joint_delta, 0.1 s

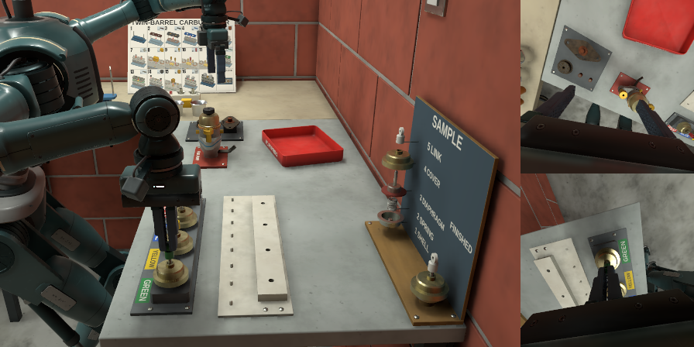R joints 98 114 -90 117 -89 98 -72, 243 -526 97, 2 0 -100, -96 26 -2, 4. L joints 109 31 -91 92 -73 98 -118, 465 121 204, 0 0 -100, 0 -100 0, 110. Torso joints 341. Base. Camera 186 -1189 504, 27 87 -41, 96 -29 0

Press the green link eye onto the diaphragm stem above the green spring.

R499501500502500499501512 L501499500499501501500500 B500500500
